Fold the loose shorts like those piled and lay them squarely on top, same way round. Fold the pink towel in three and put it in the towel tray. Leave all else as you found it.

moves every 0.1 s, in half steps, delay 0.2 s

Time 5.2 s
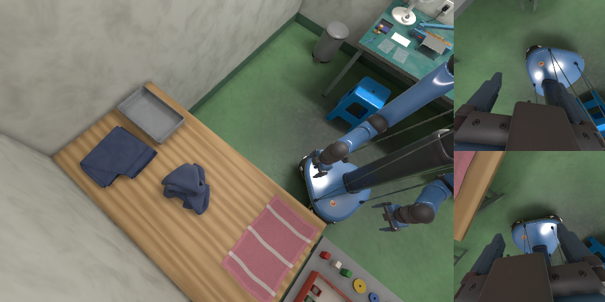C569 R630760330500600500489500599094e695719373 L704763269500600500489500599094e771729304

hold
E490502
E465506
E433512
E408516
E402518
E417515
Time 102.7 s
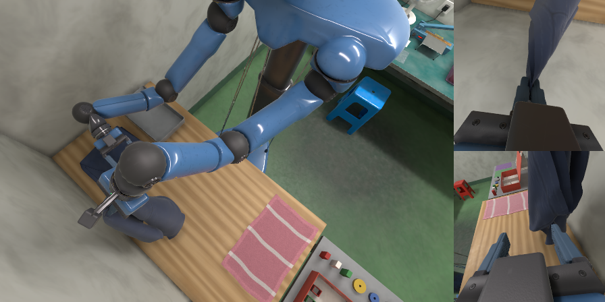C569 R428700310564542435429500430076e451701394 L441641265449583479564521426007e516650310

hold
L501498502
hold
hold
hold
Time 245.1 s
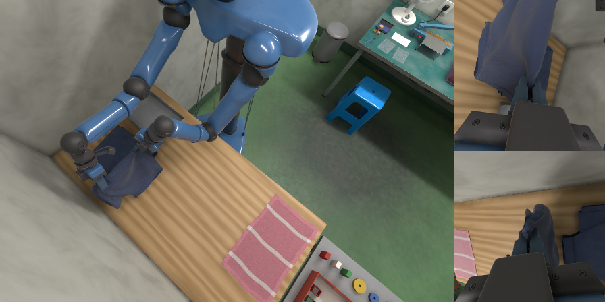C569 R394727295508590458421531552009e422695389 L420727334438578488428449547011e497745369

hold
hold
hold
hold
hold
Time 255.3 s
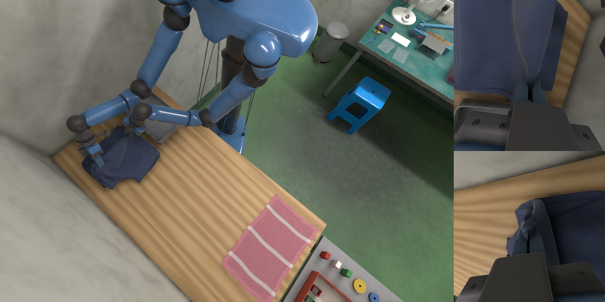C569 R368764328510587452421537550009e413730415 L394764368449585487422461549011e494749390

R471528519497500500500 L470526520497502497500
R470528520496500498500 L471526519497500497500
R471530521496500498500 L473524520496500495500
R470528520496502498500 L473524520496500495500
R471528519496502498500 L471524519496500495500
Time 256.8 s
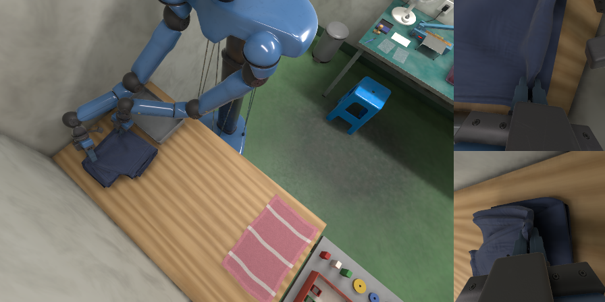C569 R350782340512583446424542548009e404728423 L376780379459589482419473552011e479738396

hold
R498500501 L500502500
hold
R497500500
hold
R500500500
hold
R498500501 L497502503501500502500
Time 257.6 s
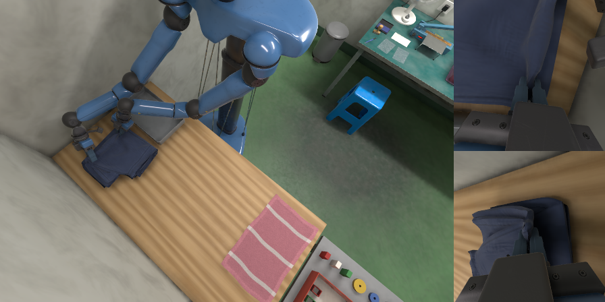C569 R349782340512583446424543548009e403727423 L376780379459589482419473552011e479739396

R495502504 L493504504504500507500
R491504505498502501500 L491506505506500511500
R491506505 L489508506506500511500
R492506506499500498500 L489508506506500511500
R492506506 L489508506507500512500
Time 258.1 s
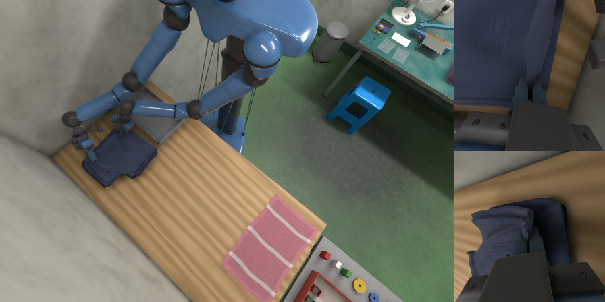C569 R349783341512583446424542549009e403728423 L375781380455588484420468551011e481740395

R493506504 L491506505506500511500
hold
hold
R497504503
hold
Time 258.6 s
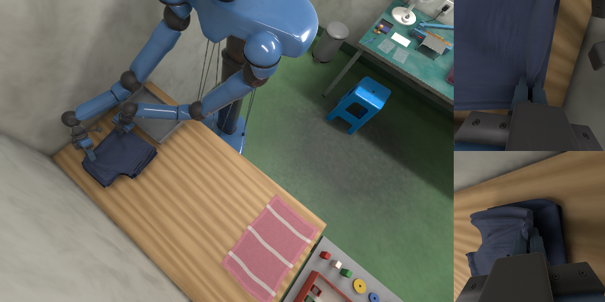C569 R347783341513583445424544548009e402726423 L373782381448585488423459549011e483742395

hold
L492500506501500502513
L488498507503500503500
L489498506
L493498504501500502525
L492494506503500503500
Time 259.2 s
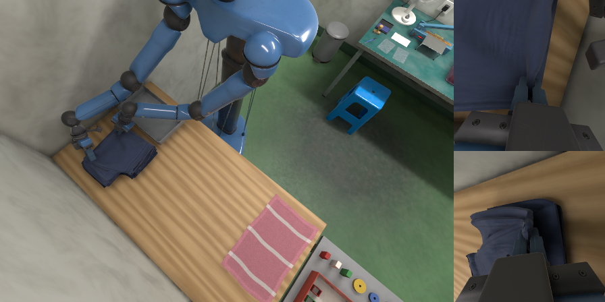C569 R347783342513583445424544548009e402726423 L372782381447584489423458549011e482741395

L488488507505500506510
L484476508506500510500
L484466508506500510500
L495460504506500511500
L506458498507500512500
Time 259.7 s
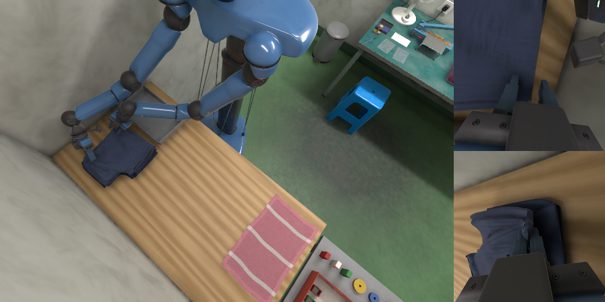C569 R347783342513583445424544548009e401726424 L369779383443582492426453547038e482741395

L507474496
hold
L499500498
hold
hold
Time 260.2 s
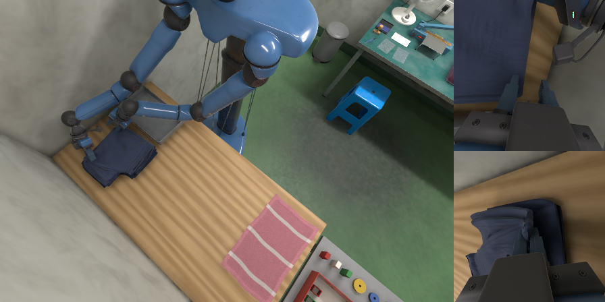C569 R347783342513583445424544548009e402726423 L370771383437578495429446545038e484742394

hold
R500502500500500500510 L515484493
R498500501501500502507 L530468486
R498496501 L539464481
R500494500501500504519 L540468480500502500503
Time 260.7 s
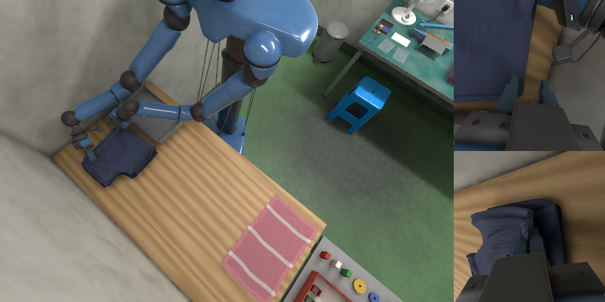C569 R347783342513583445424544548009e401726423 L372769382437578495429446545038e485743394

R495492504504500507500 L542476478495510497500
R491492508505500509524 L543480477488518492504
R488492507506500511500 L546482474487522490500
R488490507506502511532 L548482473487524490500
R488490507506500511500 L548484470485524492500
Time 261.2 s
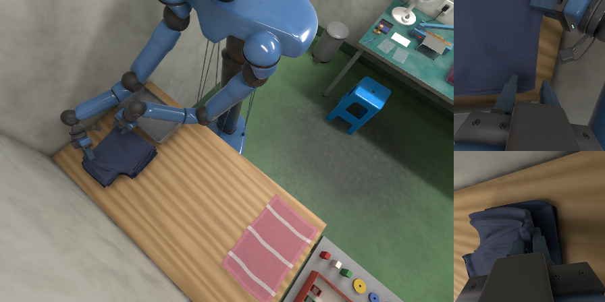C569 R345782343508585448422538550023e403727424 L383761376440580496432451555042e490747392

R491488508509500511508 L551486471485524492504
R494476505508500509500 L553486469487522490500
R498466501506500508504 L554488465487522490500
R503452497505500506500 L556490464485522492500
R512442495505500503504 L557492463485522492504
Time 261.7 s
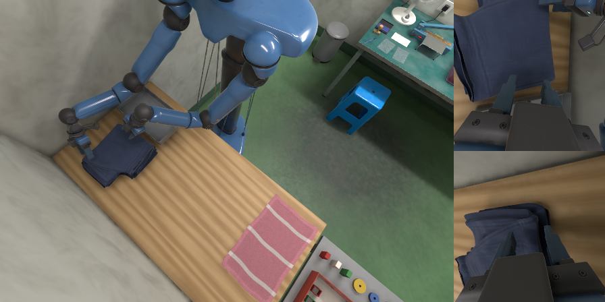C569 R343777345500588453419527552057e404729423 L397757368446584498443465574046e494749388

R526434500507498499500 L559494461487522490500
R535436502507498496500 L557498463488522492500
R525460502 L535500476493514495500
L511500491
L500500500
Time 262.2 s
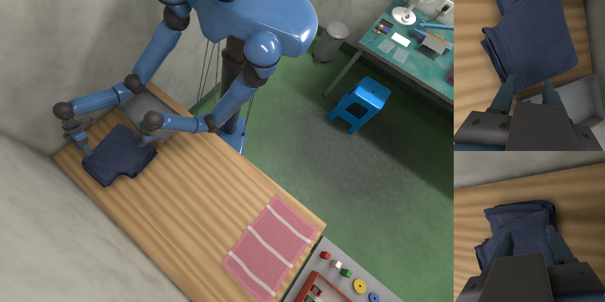C569 R348761344499591458418523553061e406728421 L413756358452588498458479588050e500752383

hold
hold
R502498499
R503496497
L500498500
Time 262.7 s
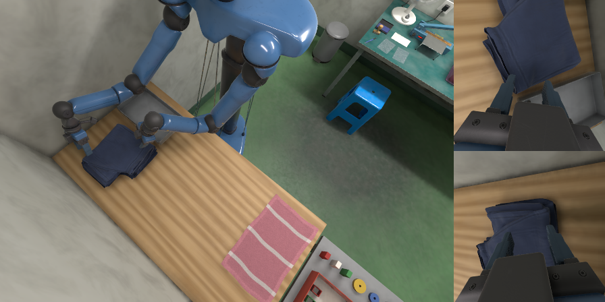C569 R348761344500591459418524553061e406728421 L413756358452588499459479589050e500752383

hold
R500500500
hold
hold
R504498499500502497500 L502500496497502500500
R507500499500506497500 L504502492496506498500
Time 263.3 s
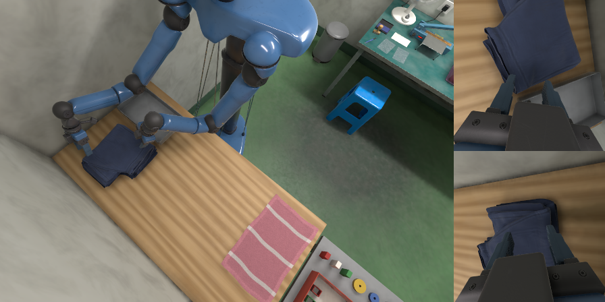C569 R349761344500591459418524553061e406728421 L413756357452588499458479588050e500752383

R513500500502514496500 L505502488496510495500
R521502501502522493500 L507502481495514494500
R526502500501528492500 L508504475491518492500
R526502500501530492497 L510506471491522492500
R528500500502530490500 L510506471491522492500
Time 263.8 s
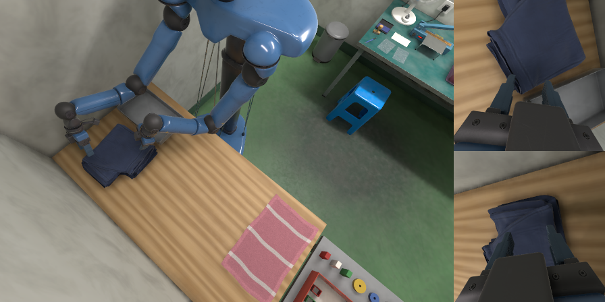C569 R352761344499591460425526561061e408730421 L414756355455589499464483592050e499751381

R528500500502530490500 L510506471490522491500
R528502500502532490500 L510506471490522491500
R528502500502532490500 L511506470489522493500
R530502501502530490500 L511504470489522493500
R530502501502530490500 L511504470490520491500
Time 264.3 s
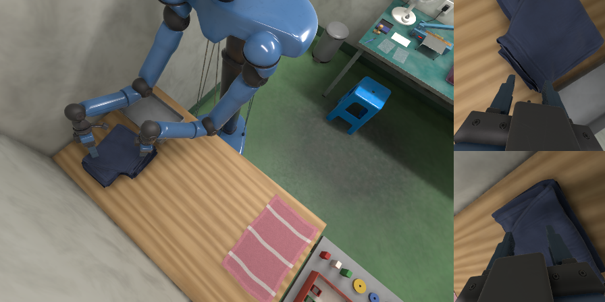C569 R359762344495592462449531580058e414735421 L416758346462593499484494598050e497749377

R528502500504532492500 L510506471490520491500
R528502500502532490497 L508506472491522492500
R528502500502530490500 L508504470491522492500
R528502500502530490500 L510504468490522491500
R528502500501532492500 L511506470490522491500
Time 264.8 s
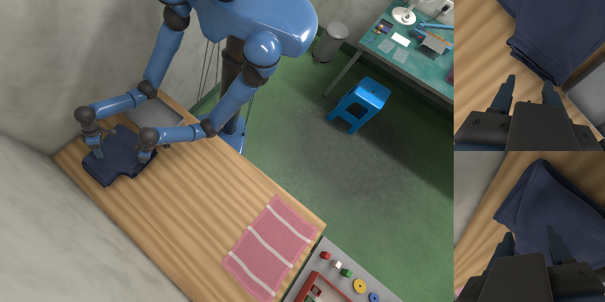C569 R367762344492594466478532592058e419738421 L419760338469595497504504600050e496746374

R530502501502532490500 L510506471491522492500
R530500501502530490500 L510504471489520493500
R528502500502530490500 L510506468488520492500
R530502498502532490500 L510506468490522491500
R531502500502532490500 L508504470491522492500
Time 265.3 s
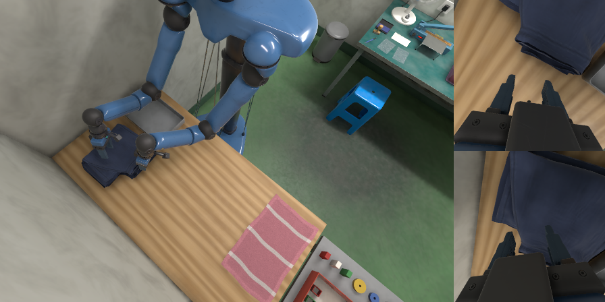C569 R375763344491595470509531595055e423740420 L422761330476597494526512596050e495744370

R530502501502530490500 L508504470491522492500
R530502501502530490497 L511504470490522491503
R528500500501532492497 L511504470490522491500
R528502500502530493500 L508506470491520492500
R527502501504528492500 L508504472489518493500
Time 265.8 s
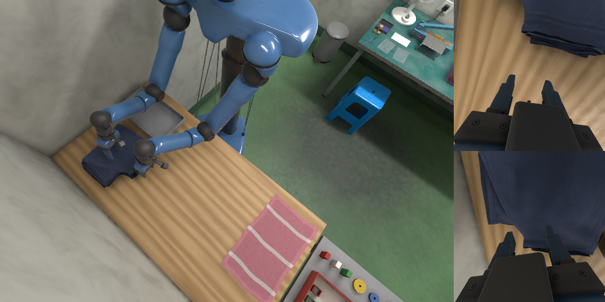C569 R383764344492596475540527588055e427742419 L424763321482598489547518587050e493742367

R524500501502524493500 L508502475491516495500
R517500499501516494500 L504502483495512497500
R510500499500510497500 L502500490497508497500
L502500496
R501500502
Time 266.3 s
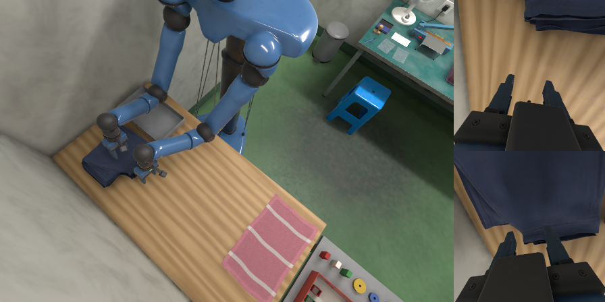C569 R389764344492597478560522577052e430742419 L426764314486598484560521577053e493741365

hold
hold
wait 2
R498500501
hold
hold
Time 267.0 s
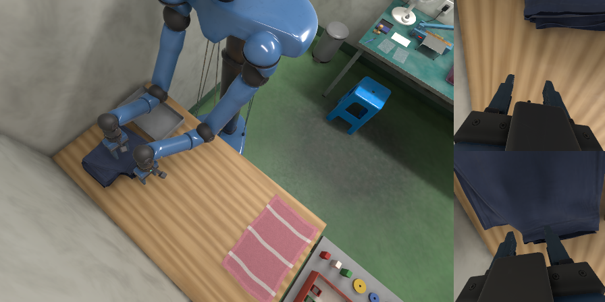C569 R390764344492597478563522575052e430743419 L426764313487598484563521575053e493741365

hold
B500501500
B500506500
R501500502 B500513500
B500520500
B500527500
B500534500
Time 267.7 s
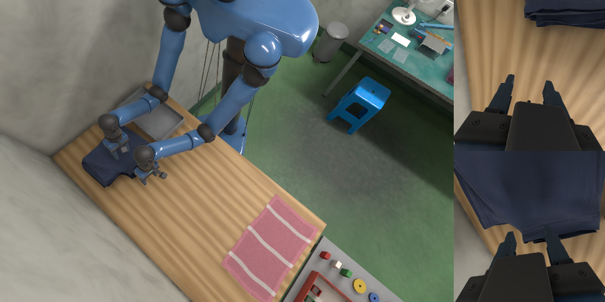C569 R391764343493597478563522575052e432743417 L428764312487598484563521575053e495741363

B500539500
B500544500
B500549500
B500554500
B500558500
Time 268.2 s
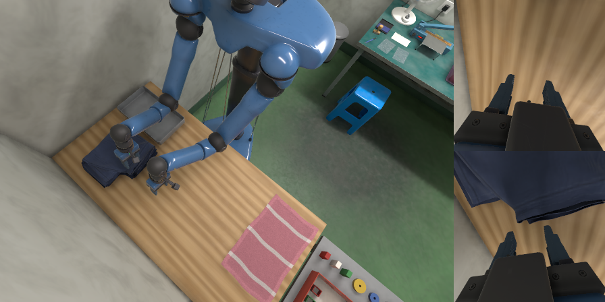C569 R405764332492597478563522575052e447743405 L441764301487598484563521575053e510741351

B500561500
B500564500
B500565500
B500566500
B500567500
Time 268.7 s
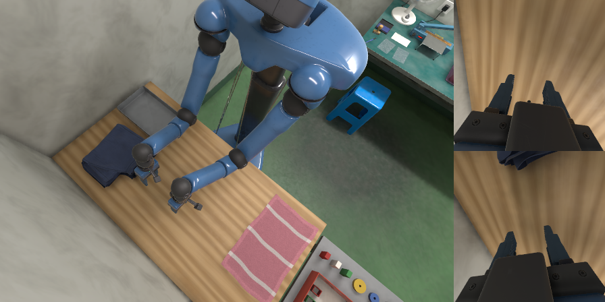C569 R432764309492597478563522575052e472743384 L468764279487598484563521575053e535741330

B500568500
B500567500
B500565500
B500563500
B500559500
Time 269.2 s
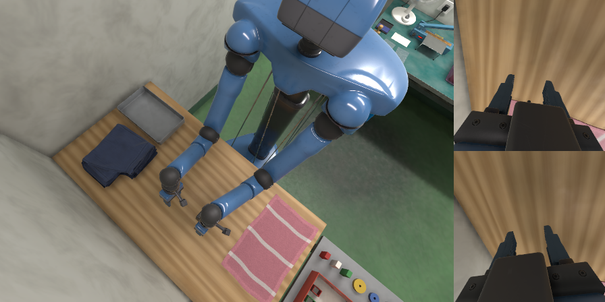C569 R460764286492597478563522575052e500743361 L497764255487598484563521575053e563741307

B500556500
B500552500
B500548500
B500542500
B500537500
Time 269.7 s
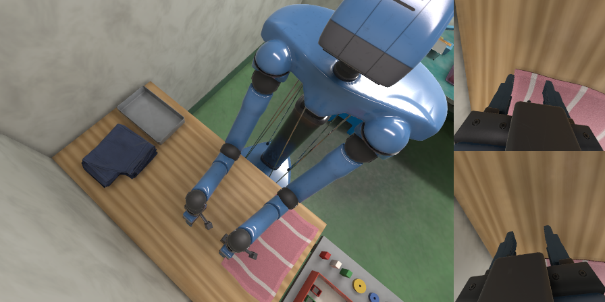C569 R485764265492597478563522575052e525743340 L522764234486598484563521575053e588741286

R497500503 B500531500
B500524500
B500517500
B500511500
hold
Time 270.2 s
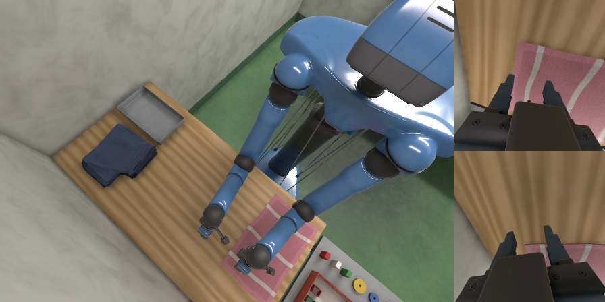C569 R500764252492597479563522575052e540743328 L537764222486598484562521575053e603741274

hold
B500500500
B500502500
B500504500
B500505500
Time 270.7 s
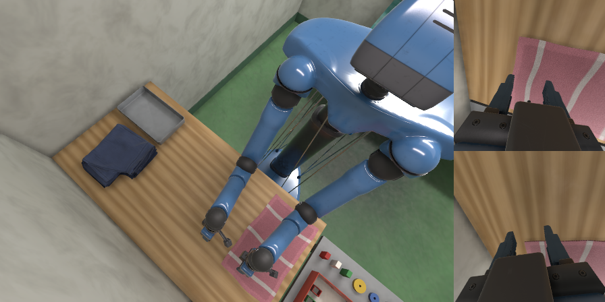C569 R502764251492597478563522575052e542743326 L538764220486598484563521575053e605741272

B500506500
B500506500
B500507500
B500507500
B500508500
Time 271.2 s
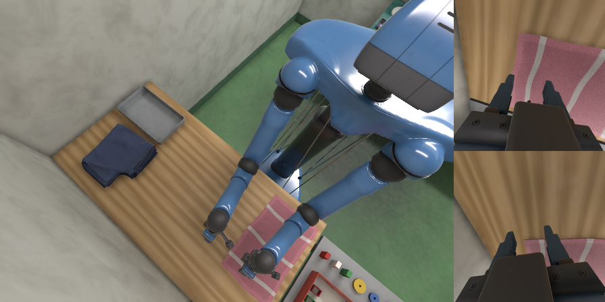C569 R504764249492597478563522575052e544743324 L540764219487598484563521575053e607741270

B500508500
B500509500
B500509500
B500510500
B500510500
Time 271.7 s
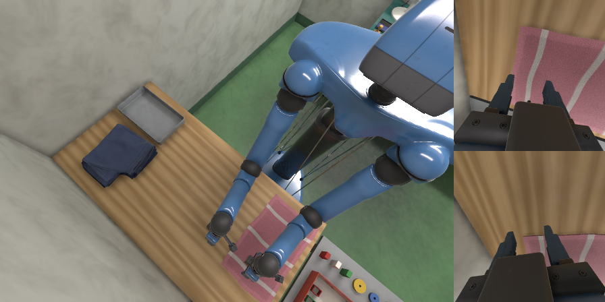C569 R507764246492597478563522575052e547743321 L544764216487598484563521575053e610741268

B500511500
B500511500
B500511500
B500510500
B500510500
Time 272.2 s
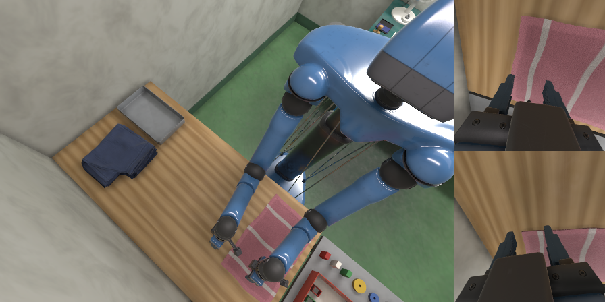C569 R512764243492597478563522575052e552743318 L548764212487598484563521575053e615741264

B500510500
B500510500
B500510500
B500510500
B500509500
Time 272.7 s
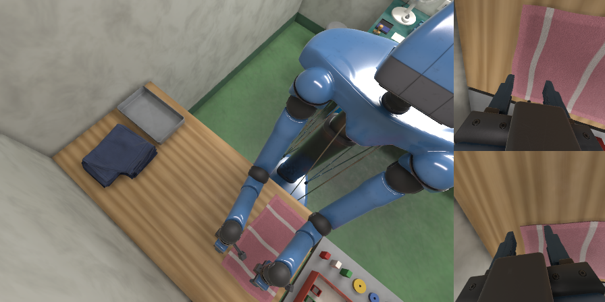C569 R515764240492597478563522575052e556743314 L552764209487598484563521575053e619741260

B500508500
B500508500
B500507500
B500506500
B500505500
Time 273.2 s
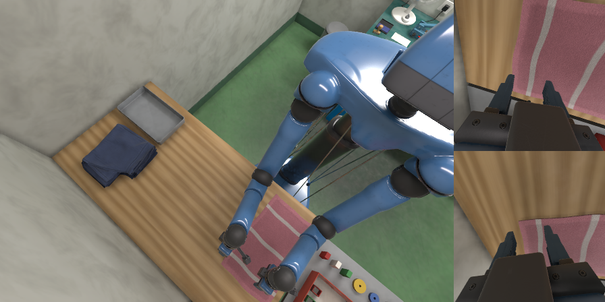C569 R519764236492597478563522575052e560743311 L556764206487598484563521575053e623741257

B500505500
B500504500
B500503500
B500502500
hold
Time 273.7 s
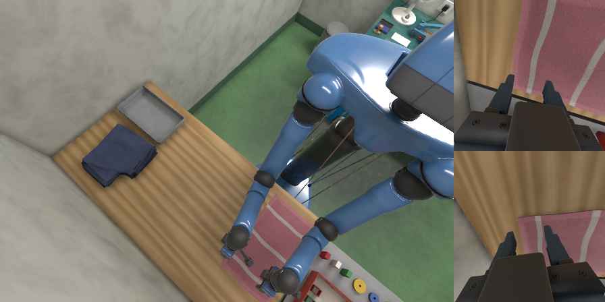C569 R522764234492597478563522575052e562743309 L558764204487598484563521575053e625741255

hold
hold
hold
hold
hold
